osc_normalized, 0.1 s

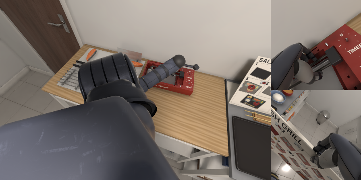R 417 -375 384, -16 14 -98, 73 -65 -21, 0, tips 15 39 125, 21 54 125, 5 50 126, -13 47 121, -27 50 109. L 495 536 63, 0 4 -100, -57 -82 -3, 18, tips 15 -24 125, 15 -69 125, 6 -45 63, -10 -42 56, -22 -42 51. Base. Head 73 56. Camera 72 68 694, 17 53 -83, 95 -30 0

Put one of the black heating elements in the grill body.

[0.000, 0.000, 0.000, 0.000, 0.000, 0.000, 1.00, 0.000, 0.000, 0.000, 0.000, 0.000, 0.000, 0.000, 0.000, 0.000, 0.000, 0.000, 0.000, 0.000, 0.000, 0.000, 0.000, -0.004, -0.005, -0.009, -0.004, 0.007, 0.94, 0.000, 0.000, 0.000, 0.000, 0.000, 0.000, 0.000, 0.000, 0.000, 0.000, 0.000, 0.000, 0.000, 0.000, 0.000, 0.000, 0.000, 0.000, 0.000, 0.000]
